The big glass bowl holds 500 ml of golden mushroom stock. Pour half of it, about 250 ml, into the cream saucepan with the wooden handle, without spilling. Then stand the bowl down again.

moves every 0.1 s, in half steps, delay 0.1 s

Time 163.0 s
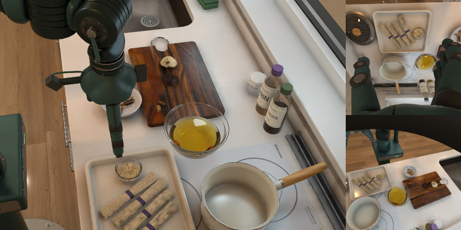C549 R480658388500600500475500597126t500424645i535574647m512574647r488574647l465574647

hold
R502502501t500503500i500496500m500496500r500496500l500496500
R504504505t500507500i500493500m500493500r500493500l500493500
R514514512499498497500t500510500i500490500m500490500r500490500l500490500
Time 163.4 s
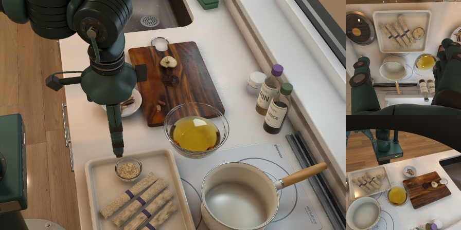C549 R481658388500600500475500597122t500429645i535568647m512568647r488568647l465568647

R525524522t500511500i500490500m500490500r500490500l500490500
R540540536497496496500t500509499i500489499m500489499r500489499l500489499
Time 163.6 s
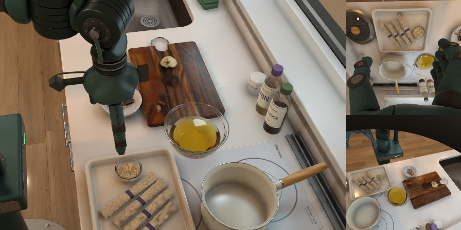C549 R483661390501600500475501597112t500433645i535563647m512563647r488563647l465563647

R552552552495494493500t500508499i500489499m500489499r500489499l500489499
R559564564493492492500t500506500i500489500m500489500r500489500l500489500
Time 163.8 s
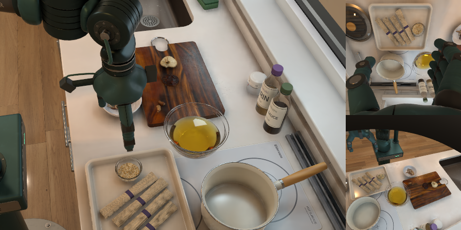C549 R488666395503600498473503596101t500438645i535556647m512556647r488556647l465556647

R559568569491490491500t500506499i500490500m500490500r500490500l500490500
R557574574488488492500t500507499i500489500m500489500r500489500l500489500
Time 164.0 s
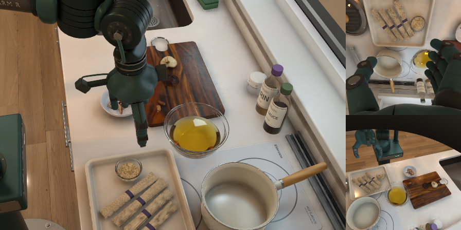C549 R494673402506600495470506595092t500440645i535551647m512551647r488551647l465551647

R550572577485488490500t500508499i500488500m500488500r500488500l500488500
R546576582483488489500t500510500i500488500m500488500r500488500l500488500
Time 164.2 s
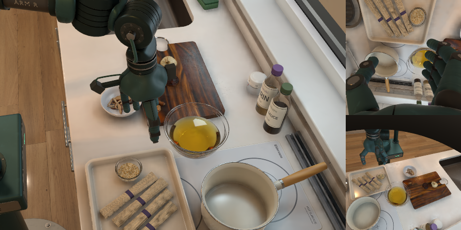C549 R500682411510599489465514593079t500445644i535542646m512542646r488542646l465542646

R540574584481486488500t500510500i500488500m500488500r500488500l500488500
R535570585478482486500t500511500i500488500m500488500r500488500l500488500
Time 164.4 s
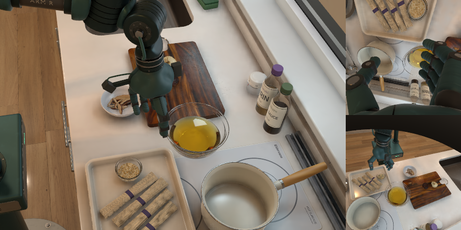C549 R504688418513598484463520591071t500448645i535537647m512537647r488537647l465537647

R530566590474478485500t500511500i500488500m500488500r500488500l500488500
R521556587472478484500t500511500i500489500m500489500r500489500l500489500
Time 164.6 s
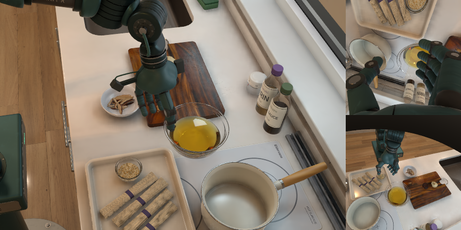C549 R507694426520595477457530585059t500453645i535531647m512531647r488531647l465531647

R515546584472476484500t500510500i500495500m500495500r500495500l500495500
R509536579472476484500t500511500i500496500m500496500r500496500l500496500
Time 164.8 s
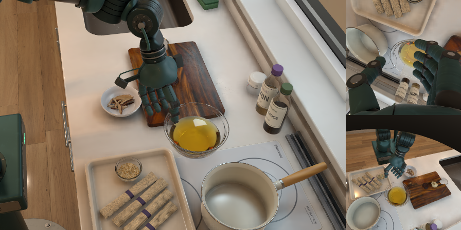C549 R509700437529590468451543576047t500460645i535525647m512525647r488525647l465525647

R505532574472474484500t500512500i500498500m500498500r500498500l500498500
R499532572472474484500t500512500
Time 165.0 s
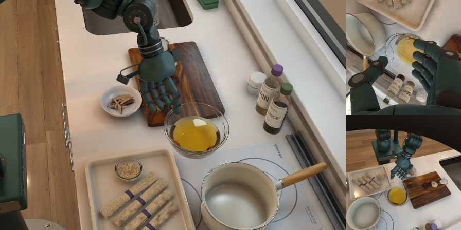C549 R509703442535586464449550569042t500464645i535524647m512524647r488524647l465524647

R496530565473474482500t500505500
R495530558477476484500t500509498i500496499m500496499r500496499l500496499
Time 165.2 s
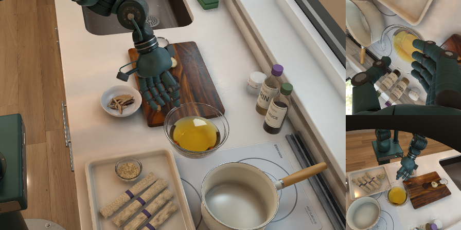C549 R509706449544580459446560559036t500469645i535523647m512523647r488523647l465523647

R494530551480480487500t500502499i500499500m500499500r500499500l500499500
R496526538485484490500t500505500
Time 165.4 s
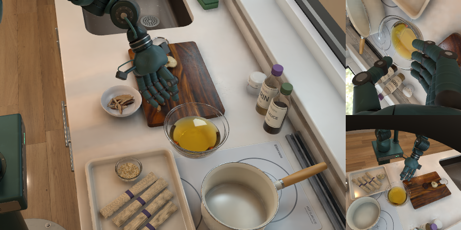C549 R509709455552574457445568549032t500472644i535522646m512522646r488522646l465522646

R496522529488488492500t500508499i500498500m500498500r500498500l500498500
R498514517494492495500t500518494i500494498m500494498r500494498l500494498
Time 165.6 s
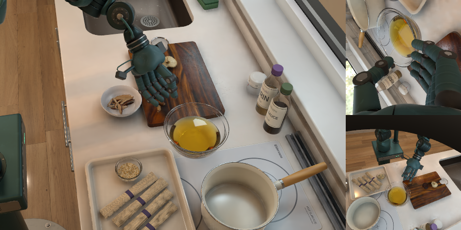C549 R509711458555571456445571544028t500474644i535521646m512521646r488521646l465521646

R499508511496496498500t500501500i500501500m500501500r500501500l500501500
Rt500498501
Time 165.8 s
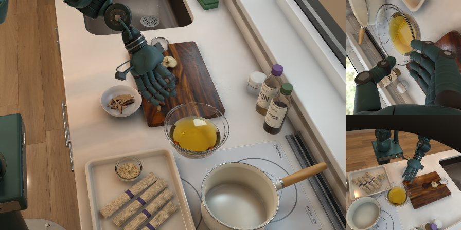C549 R509712459556570456445571543019t500481642i535519645m512519645r488519645l465519645

hold
hold
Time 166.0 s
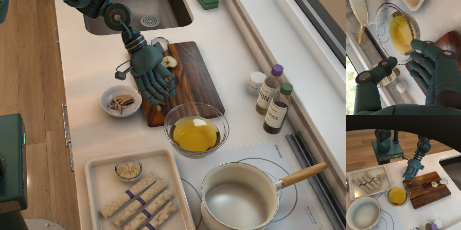C549 R508712459556570456445571543027t500477644i535522646m512522646r488522646l465522646

hold
R502508496
R505516496
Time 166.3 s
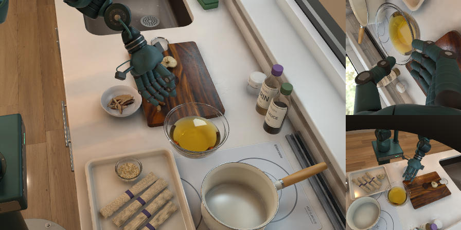C549 R509712459556570456445571543029t500476644i535522646m512522646r488522646l465522646

R509530491
R512540490
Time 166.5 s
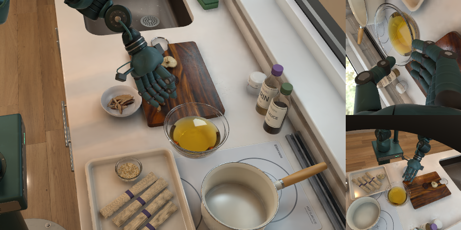C549 R509714458556570456445571543029t500475644i535522646m512522646r488522646l465522646

R515552488
R517556489
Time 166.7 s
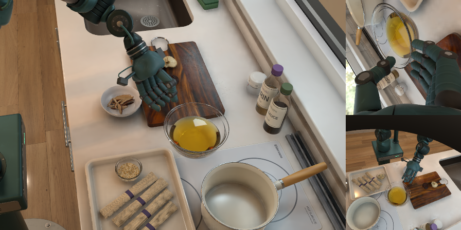C549 R510718457556570456445571543029t500475644i535522646m512522646r488522646l465522646

R515554488
R513548488
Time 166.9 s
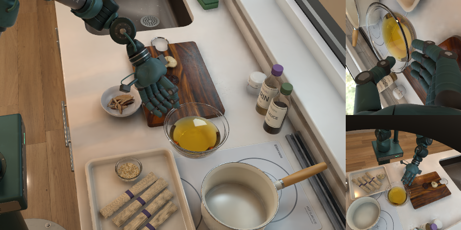C549 R512724456556570456445571543029t500475644i535522646m512522646r488522646l465522646

R512540490
R511534492
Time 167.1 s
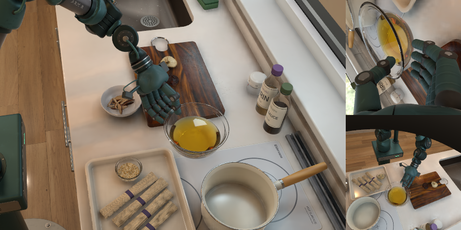C549 R514730454556570456445571543029t500475644i535522646m512522646r488522646l465522646

R507528495
R505518496
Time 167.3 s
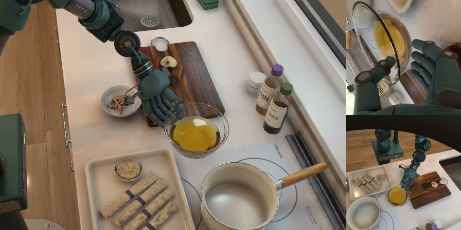C549 R514732454556570456445571543029t500475644i535522646m512522646r488522646l465522646

hold
hold
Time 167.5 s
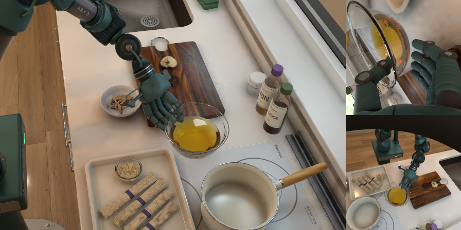C549 R515734453556570456445571543029t500475644i535522646m512522646r488522646l465522646

hold
Rt500503500i500497500m500497500r500497500l500497500
Rt500505500i500496500m500496500r500496500l500496500
hold
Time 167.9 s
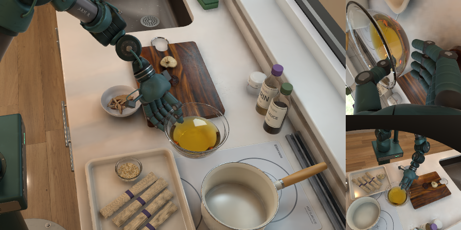C549 R515734453556570456445571543027t500476644i535521646m512521646r488521646l465521646

Rt500505500i500496500m500496500r500496500l500496500
Rt500505500i500496500m500496500r500496500l500496500
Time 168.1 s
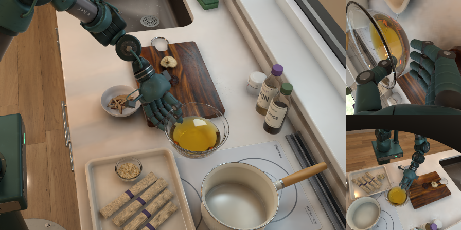C549 R515734453556570456445571543021t500479644i535519646m512519646r488519646l465519646

Rt500505500i500496500m500496500r500496500l500496500
Rt500505500i500496500m500496500r500496500l500496500
Rt500505500i500496500m500496500r500496500l500496500
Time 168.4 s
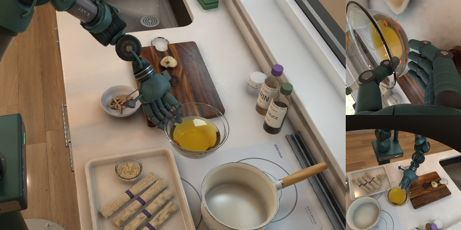C549 R515734453556570456445571543013t500483644i535515646m512515646r488515646l465515646

Rt500505500i500496500m500496500r500496500l500496500
Rt500505500i500496500m500496500r500496500l500496500
Rt500505500i500496500m500496500r500496500l500496500
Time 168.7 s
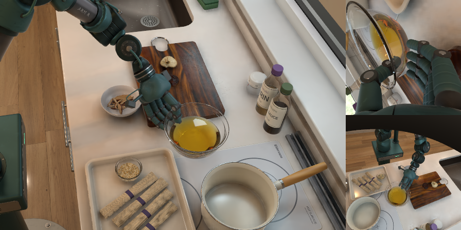C549 R515734453556570456445571543008t500486644i535512646m512512646r488512646l465512646

Rt500499500i500496500m500501500r500501500l500496500
Rt500499500i500496500m500501500r500501500l500496500
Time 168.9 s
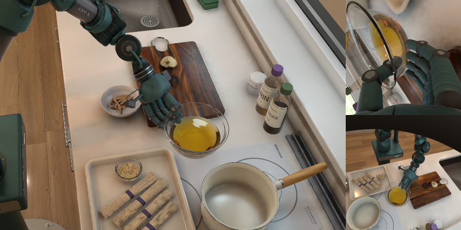C549 R515734453556570456445571543007t500487645i535510646m512512647r488512647l465510646

Ri500496500l500496500
Ri500495500l500495500
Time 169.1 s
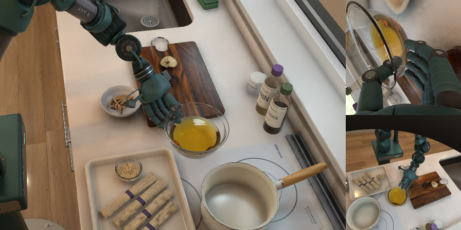C549 R515734453556570456444571543009t500486645i535508646m512513647r488513647l465508646

Rt500506497i500499499m500497499r500498499l500499499
Rt500516493i500496498m500493498r500493498l500496498
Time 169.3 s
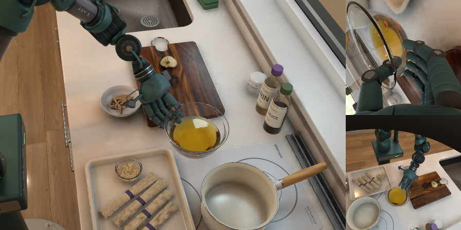C549 R515734454556570456444571543009t500486645i535506647m512513647r488513647l465506647

Rt500525487i500493496m500489496r500490496l500493496
Rt500524487i500491496m500489496r500489496l500492496
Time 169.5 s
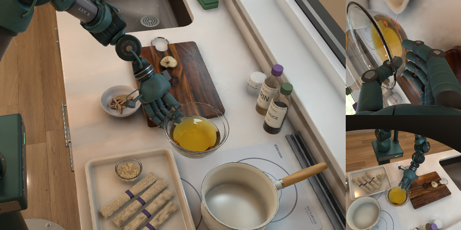C549 R515734453556570456444571543004t500490643i535506646m512512646r488512646l465505646

Ri500490495m500488495r500488495l500491496
Rt500520489m500487495r500487495
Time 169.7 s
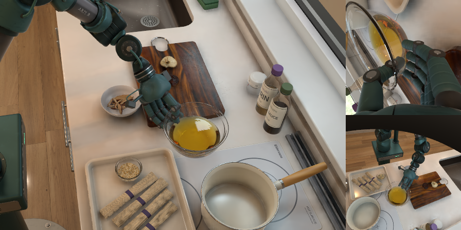C549 R515734453555571457444570544001t500492642i535506646m512512646r488512646l465505645

hold
hold
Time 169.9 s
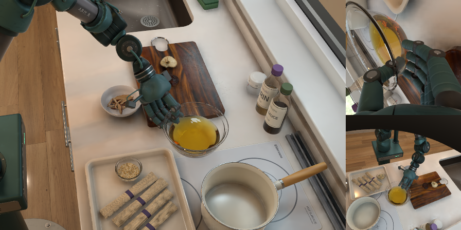C549 R515734453555571457444570544001t500492642i535505645m512512646r488511646l465505645

hold
hold
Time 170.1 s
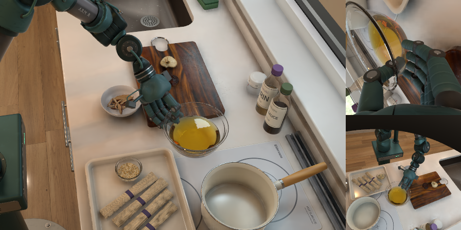C549 R515734453555571457444570544001t500492642i535505645m512511646r488511646l465505645

R499494502
hold
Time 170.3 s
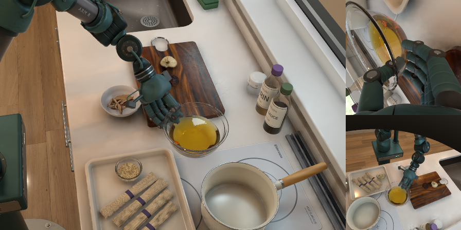C549 R515734453555571457444570544001t500492642i535505645m512511646r488511646l465505645

hold
hold
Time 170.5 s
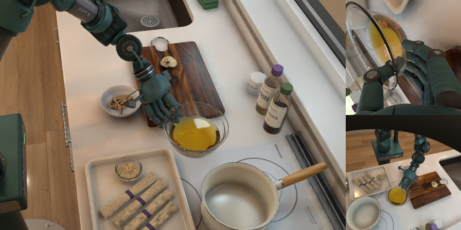C549 R515734454555571457444570544001t500492642i535505646m512512646r488511646l465505646

R500490500
R500484500
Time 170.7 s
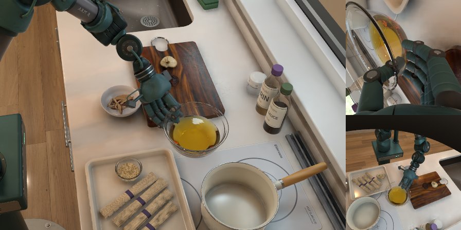C549 R515734454555572457443570544001t500492642i535506646m512512646r488512646l465505646

R499470502499500497500t500519489m500487494l500490495
R499458502500500500500
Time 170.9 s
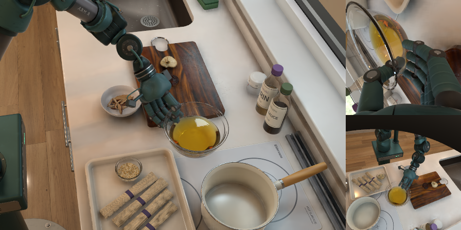C549 R515732454555572457443569544002t500492642i535506646m512512646r488512646l465505646

R496440494502498501500
R497434485501498503500
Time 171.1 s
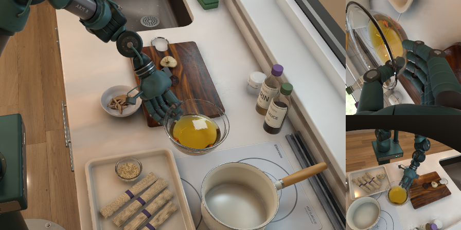C549 R515728454554573458442568545001t500492642i535506646m512512646r488512646l465505646

R496428469501498503500
R496432455503496504500
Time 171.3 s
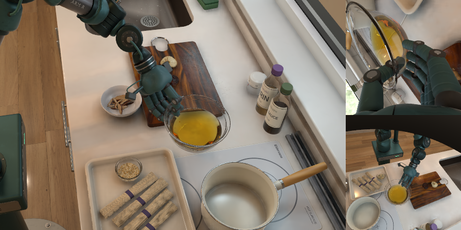C549 R514721452553575460440566545001t500492642i535506646m512512646r488512646l465505646

R493432436502494501500
R493434427502494501500
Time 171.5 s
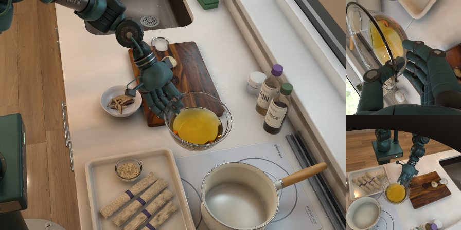C549 R514713445551577463437563545001t500492642i535506646m512512646r488512646l465505646

R493442418500494500500
R495448414500494500500
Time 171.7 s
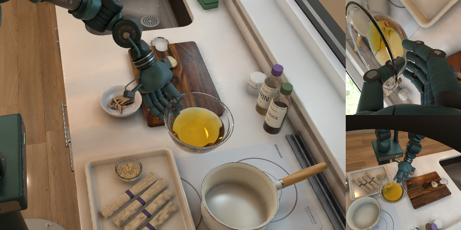C549 R513709439551578464436562545001t500492642i535506646m512512646r488512646l465505645

R493460418501492503500t500518490i500490496m500486494r500486494
R493468422503492504500
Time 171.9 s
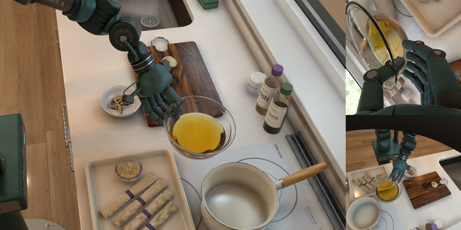C549 R513705430551579466434561544001t500492642i535506646m512512646r488512646l465505645

R493478431502494505500
R495484444502496505500
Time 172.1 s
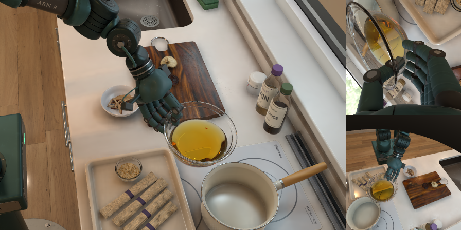C549 R512702420549582470430557543001t500492642i535506646m512512646r488511646l465505645

R498488461503496504500
R498486474503498504500
